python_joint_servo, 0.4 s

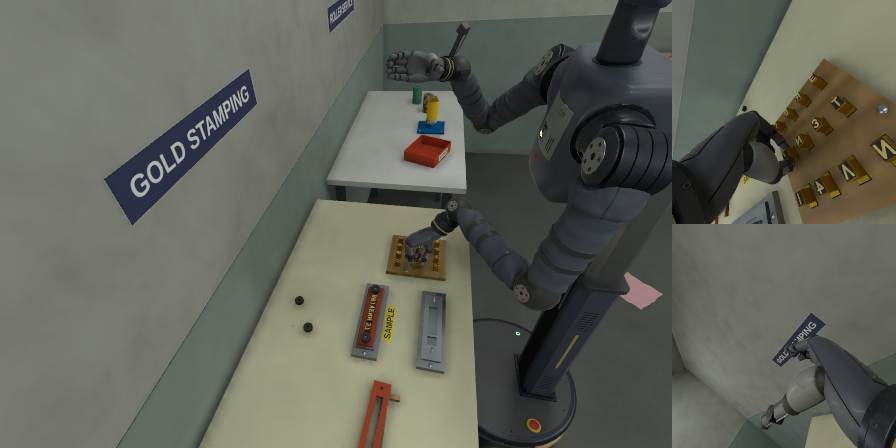R joints 24 39 -9 140 58 -33 95, 433 -83 1457, 5 98 17, 98 -9 20, 96, tips 15 -12 123, 21 106 124, 4 106 125, -13 107 122, -28 104 102. L joints 8 5 -59 96 -32 -89 50, 391 24 884, 1 35 -94, -100 2 0, 3, tips 15 -33 124, 16 -59 125, 6 -44 70, -10 -40 62, -21 -40 56. Torso joints 891. Base. Camera 396 820 1726, 23 -73 -65, -97 -23 -9
right.servo_j([0.413, 0.683, -0.158, 2.443, 1.009, -0.579, 1.666])
right.gripper.move(0.096)
right.move_thumb(0.015, -0.012, 0.123)
right.move_index(0.021, 0.106, 0.124)
right.move_middle(0.004, 0.106, 0.125)
right.move_ring(-0.013, 0.107, 0.122)
right.move_little(-0.028, 0.104, 0.102)
left.servo_j([0.131, 0.092, -1.026, 1.668, -0.558, -1.551, 0.872])
left.gripper.move(0.003)
left.move_thumb(0.015, -0.033, 0.124)
left.move_index(0.016, -0.059, 0.125)
left.move_middle(0.006, -0.044, 0.070)
left.move_ring(-0.010, -0.040, 0.062)
left.move_little(-0.021, -0.040, 0.056)
torso.move(0.891)
base.move(0.000, 0.000, 0.000)

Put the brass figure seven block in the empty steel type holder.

right.servo_j([0.415, 0.680, -0.160, 2.445, 1.005, -0.583, 1.668])
left.servo_j([0.114, 0.152, -0.995, 1.840, -0.537, -1.633, 0.793])
left.gripper.move(0.000)
left.move_thumb(0.016, -0.043, 0.120)
left.move_index(0.017, -0.049, 0.122)
left.move_middle(0.006, -0.044, 0.065)
left.move_ring(-0.009, -0.040, 0.058)
left.move_little(-0.021, -0.040, 0.052)
